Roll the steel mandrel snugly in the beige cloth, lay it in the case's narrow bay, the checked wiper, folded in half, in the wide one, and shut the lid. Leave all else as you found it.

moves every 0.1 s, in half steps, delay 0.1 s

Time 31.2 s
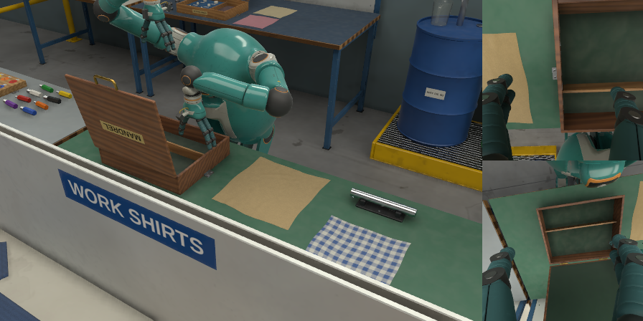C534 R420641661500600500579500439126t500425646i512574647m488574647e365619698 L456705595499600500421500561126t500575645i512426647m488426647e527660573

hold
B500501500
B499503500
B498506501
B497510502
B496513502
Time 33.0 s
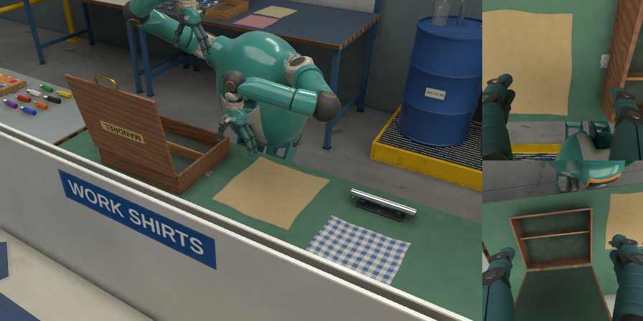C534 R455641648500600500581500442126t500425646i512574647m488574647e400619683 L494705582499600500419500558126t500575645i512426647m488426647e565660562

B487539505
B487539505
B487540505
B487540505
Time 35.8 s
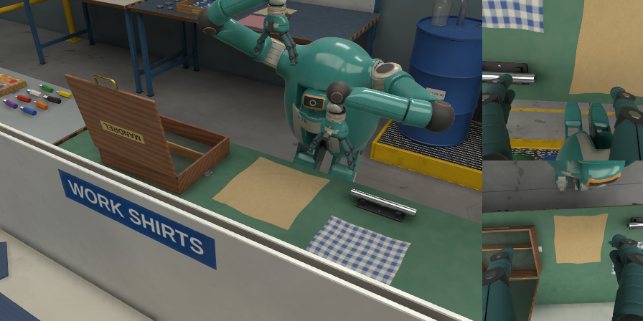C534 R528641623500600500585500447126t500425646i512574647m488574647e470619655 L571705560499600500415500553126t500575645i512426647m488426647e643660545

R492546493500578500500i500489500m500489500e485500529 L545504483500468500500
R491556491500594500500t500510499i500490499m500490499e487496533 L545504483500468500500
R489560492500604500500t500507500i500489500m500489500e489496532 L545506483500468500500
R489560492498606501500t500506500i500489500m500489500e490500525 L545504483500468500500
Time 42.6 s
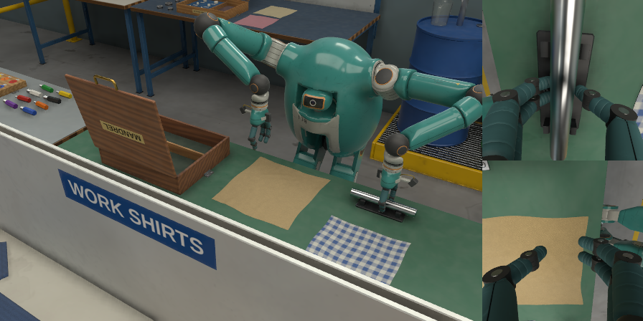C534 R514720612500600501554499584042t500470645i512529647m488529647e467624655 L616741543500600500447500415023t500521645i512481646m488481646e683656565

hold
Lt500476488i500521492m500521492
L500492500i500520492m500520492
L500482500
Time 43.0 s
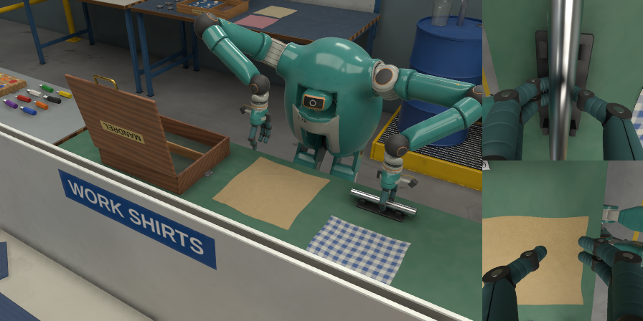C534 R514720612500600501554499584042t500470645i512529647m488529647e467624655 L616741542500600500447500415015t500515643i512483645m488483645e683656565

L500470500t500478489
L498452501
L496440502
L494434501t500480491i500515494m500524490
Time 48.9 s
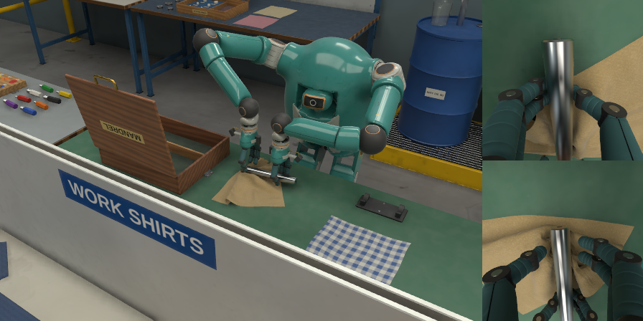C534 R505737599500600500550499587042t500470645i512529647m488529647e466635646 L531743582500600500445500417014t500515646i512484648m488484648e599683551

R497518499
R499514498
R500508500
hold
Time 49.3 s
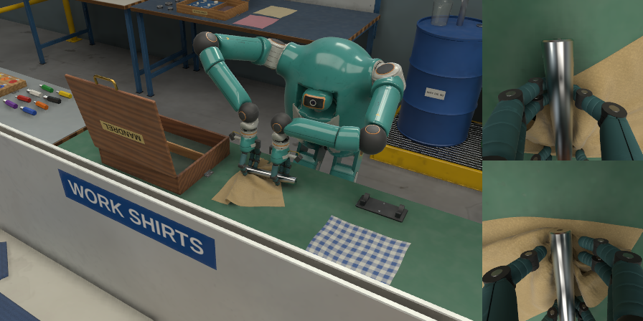C534 R505741599500600500550500587042t500470645i512529647m488529647e466638645 L531743582500600500445500417014t500515646i512484648m488484648e599683551

hold
hold
Rt500508500i500491500m500491500
Rt500512500i500488500m500488500
Rt500512500i500488500m500488500
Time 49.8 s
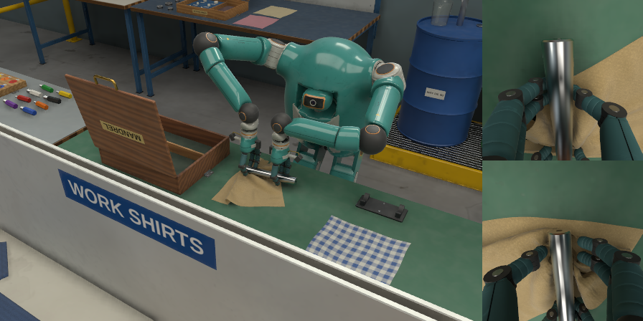C534 R505741599500600500550500587035t500473646i512525647m488525647e466638645 L531743582500600500445500417014t500515646i512484648m488484648e599683551

Rt500511497i500492498m500492498
Rt500522491i500483494m500483494
Rt500530485i500477490m500476490
Rt500528487m500477491
Rt500528487i500477491
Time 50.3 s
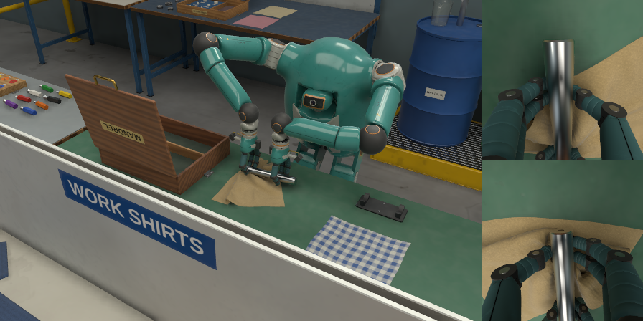C534 R505741599500600500550500587023t500479645i512520647m488520647e466638645 L531743582500600500445500417014t500515646i512484648m488484648e599683551

Rm500477491
Rt500528486
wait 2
R499494498 L501504502
R499490498 L500500500
R499482498 L500494500
R500476500 L502488499
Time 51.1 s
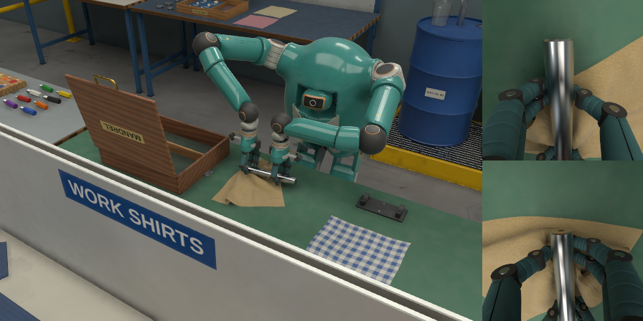C534 R505740599500600501550499587023t500480645i512520647m488520647e466638645 L531742582500600500445500417014t500515647i512484648m488484648e599683551

R500472500 L503480501
R500466500 L503474501
R500466500 L500470500
R500466500 L502470499
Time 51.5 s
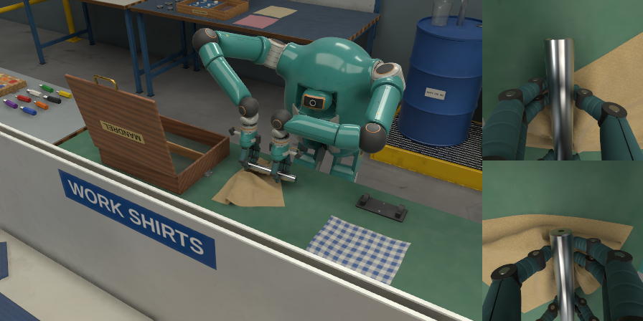C534 R505734598500600500550500587023t500480645i512520647m488520647e466635647 L531739582500600500445500417014t500515647i512484648m488485648e599681551

R501470502 L503472501
R501474502 L503476501
L500484500
R500492500 L500492500
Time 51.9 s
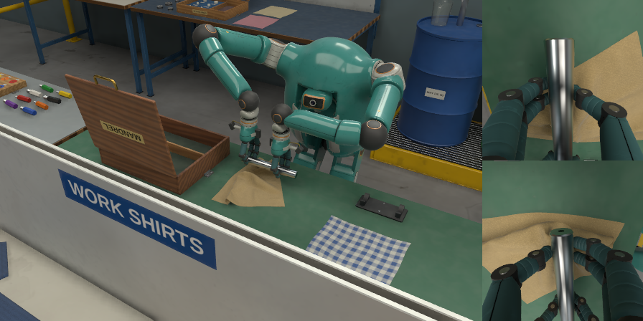C534 R505729599500600500550500587023t500480645i512520647m488520647e466632649 L531733582500600500445500417013t500515647i512484648m488486648e599678551

hold
hold
R510490493e508490494 L511490495
R522482487 L522482487
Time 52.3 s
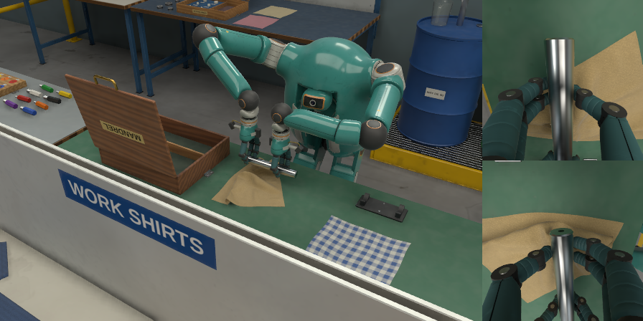C534 R505728598500600501550499587023t500480645i512520647m488520647e466632649 L531733582500600500445500417013t500515647i512484648m488486648e598678551

R540474476 L540474476
R553472467 L554472469
R563482465 L565482468
R568492467 L569492469502498499500
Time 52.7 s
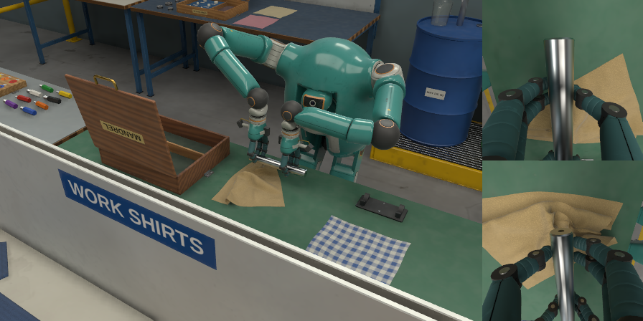C534 R514724593500600501550499587023t500480645i512520647m488520647e471629644 L540729576500600500445500417013t500515647i512484648m488486648e607676547

R571496468 L571496468
R570498466e550498451 L571498468
R573498467 L571498468
R573498467 L573496467
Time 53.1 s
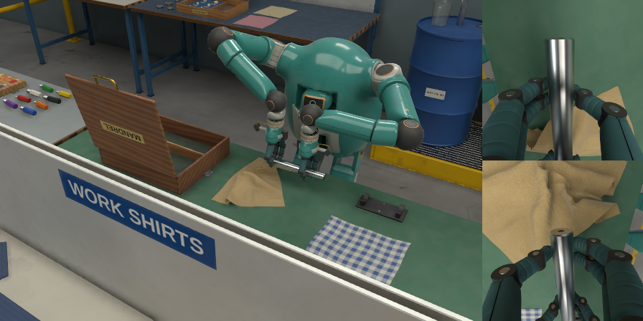C534 R529724586500600501550499587023t500480645i512520647m488520647e481629633 L555729569500600500446500416014t500515647i512484648m488486648e623674544

R571498468496500497500 L572496469e581480503
R571498468 L572498469e581478507
R570498466 L571498468e581480512
R570498466 L571498468e579480517
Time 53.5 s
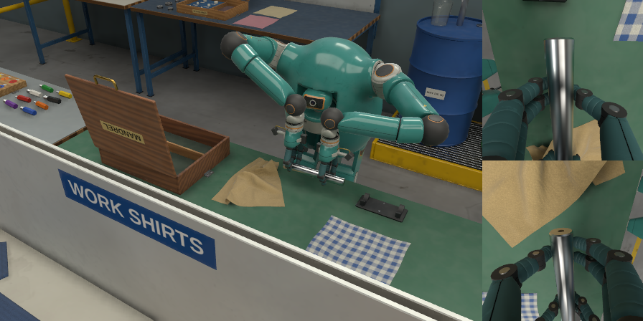C534 R545724579500600500550500587023t500480645i512520647m488520647e492631623 L571729562500600500446500416014t500515647i512484648m488486648e641671545

R570496466 L571496468e577476520
R571498468499502498500 L570496470499498498500e576472523
R571500468 L570498470e573472527
R570496466 L569496469e571468532
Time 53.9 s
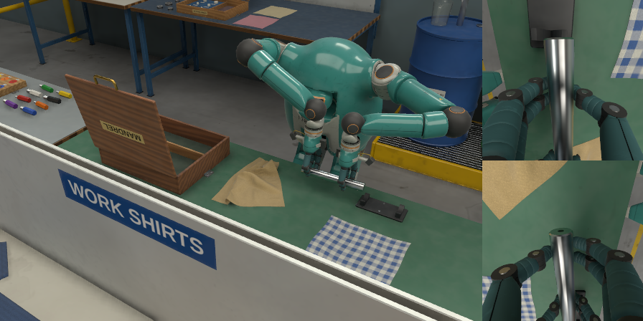C534 R560725572501600501550499587023t500480645i512519647m488520647e505635616 L586729555501600500446500416014t500515647i512484648m488486648e658666549

R570496466 L571498468502500499500e569466536
R573498467 L571496468e563464538
R571498468498502501500 L570496470e555464540
R570496466 L569496469e553460541
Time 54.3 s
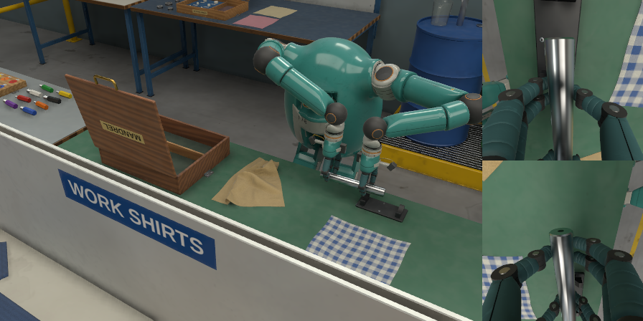C534 R575725565501600501550499587023t500480645i512519647m488520647e519639611 L602729548501600500447501415014t500516647i512484648m488486648e673660557

R570498466 L569498469
R566504470499502498500 L566502472
R551500473 L550500475
R534512483 L533512486500498500500
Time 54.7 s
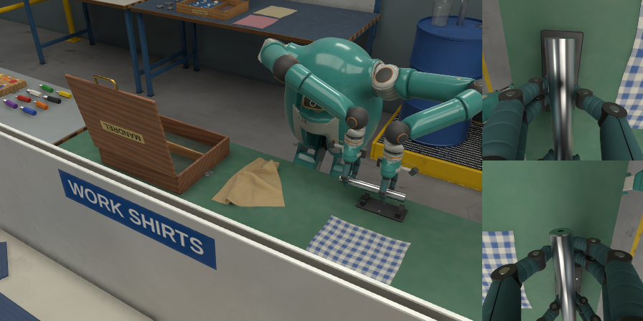C534 R590725558500600500550499587023t500480645i512519647m488520647e536646609 L616730542501600500447500415014t500516647i512484648m488486648e683652566

R515522490 L515520495
R503524496 L504522500
R500520500 L499520503
R500512500 L499514503
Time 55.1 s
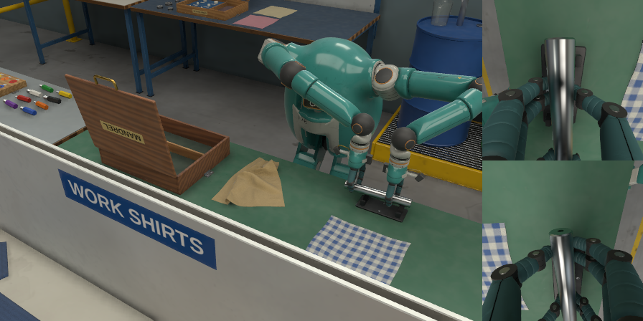C534 R593731557501600500550499587023t500480645i512519647m488520647e542652608 L620735540500600500447500415014t500516647i512484648m488486648e685651568

R500504500 L499504503
hold
hold
hold
R501502502500504500500 L498502501500502500500
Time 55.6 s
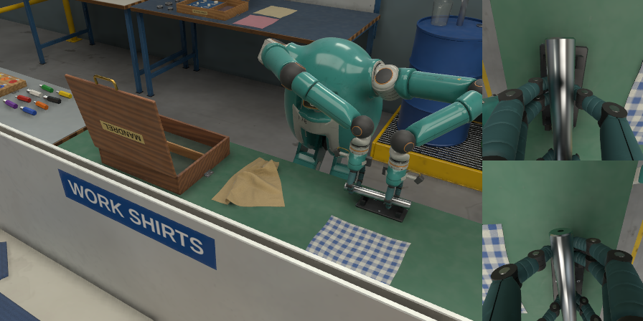C534 R593732557501600500550500587023t500480645i512519647m488520647e542653608 L620736540500600500447500415014t500516647i512484648m488486648e684652567

R502508504500506500500 L498506501
R504512503499506498500 L498508501500502500500
R504514503497506499500 L498508501
R502514504 L498508501500502500500
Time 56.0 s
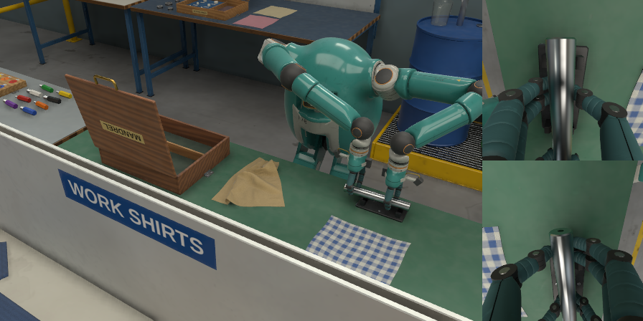C534 R593734557501600500552499585023t500480645i512519647m488520647e542654608 L619738540500600500446500416014t500516647i512484648m488486648e684653566

R501512502 L499508503
R500510500 L498506501
R500508500 L498504501
R499506498
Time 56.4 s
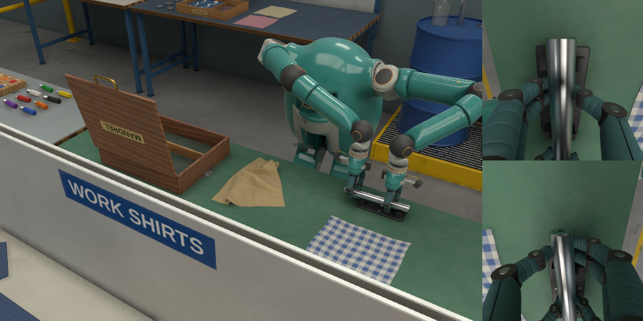C534 R594737558501600500553500585023t500480645i512520647m488520647e542655608 L619740540501600500445500416014t500516647i512484648m488486648e684654566

Rt500527487m500475489
hold
Rt500527487i500476490
R498506496501500502500t500521491i500481493m500481493 L498506501t500497499i500503499m500503499
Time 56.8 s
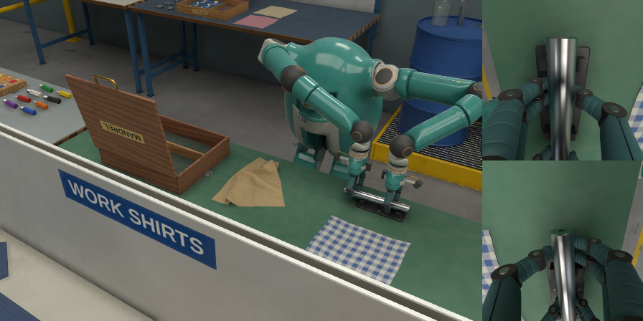C534 R594738558501600500554500584023t500480645i512520647m488521647e542656608 L619740540500600500445500416013t500515647i512484648m488486648e684654566

Rt500507498i500493498m500493498 Lt500499500i500501500m500501500
R496506495t500499500i500501500m500501500 Lt500501500i500499500m500499500
R496506495t500498500i500501500m500502500 Lt500503500i500497500m500498500
Rt500496500i500502500m500502500 Lt500504500i500496500m500496500
